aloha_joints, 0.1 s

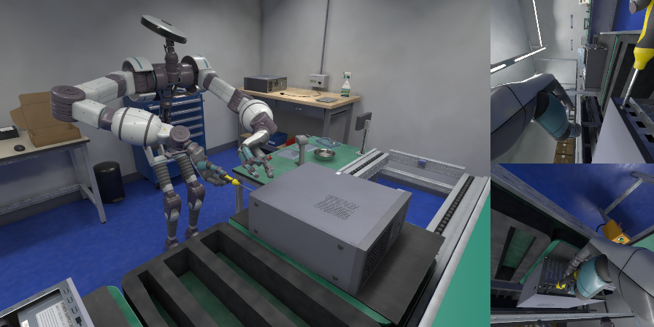R joints 108 58 -107 107 30 -30 -91, 843 -251 1014, 99 14 0, -5 34 -94, 14, tips 21 40 153, 34 73 154, 8 75 154. L joints 97 -4 -65 35 -67 22 70, 1054 -261 1109, 83 -28 -48, 13 94 -32, 24, tips 21 -27 153, 22 -89 155, 9 -54 93. Torso joints 494. Base. Camera 1582 -840 1496, -66 63 -41, 69 72 -1
[1.685, -0.072, -1.136, 0.616, -1.167, 0.380, 1.216, 0.20, 0.021, -0.027, 0.153, 0.022, -0.089, 0.155, 0.009, -0.054, 0.093, 1.883, 1.017, -1.869, 1.873, 0.531, -0.519, -1.585, 0.12, 0.021, 0.040, 0.153, 0.034, 0.073, 0.154, 0.008, 0.075, 0.154, 0.494, 0.000, 0.000, 0.000]

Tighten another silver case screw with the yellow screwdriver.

[1.684, -0.074, -1.133, 0.611, -1.165, 0.382, 1.212, 0.20, 0.021, -0.028, 0.153, 0.022, -0.089, 0.155, 0.009, -0.054, 0.093, 1.813, 1.045, -1.801, 1.851, 0.511, -0.387, -1.500, 0.00, 0.022, 0.060, 0.147, 0.032, 0.063, 0.150, 0.008, 0.067, 0.151, 0.494, 0.000, 0.000, 0.000]
